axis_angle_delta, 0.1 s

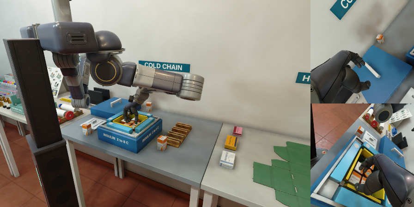R 306 -8 125, 3 -7 -100, -29 95 -7, 39, tips 14 19 125, 23 73 126, 6 74 125, -10 43 55, -22 42 51. L 383 390 252, 0 0 -100, -100 0 0, 48, tips 15 -15 124, 23 -78 125, 6 -78 125, -10 -40 66, -21 -39 60. Base. Camera -213 -775 589, 63 69 -36, 74 -68 0

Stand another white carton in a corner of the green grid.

right position: 1.1 -3.0 2.1; rotation: 0.46 0.40 -0.79 1.1; gripper: 4.6; thumb: 0.0 -0.3 0.0; index: 0.0 0.4 0.0; middle: 0.0 0.3 0.0; ring: 0.0 -0.3 0.5; little: 0.0 -0.1 0.4
left position: 0.0 0.0 0.0; gripper: 4.8; thumb: 0.0 0.1 0.0; index: 0.0 0.0 0.0; middle: 0.1 0.0 0.0; ring: 0.0 0.0 0.0; little: 0.1 0.0 0.0
base: 0.0 0.0 0.0
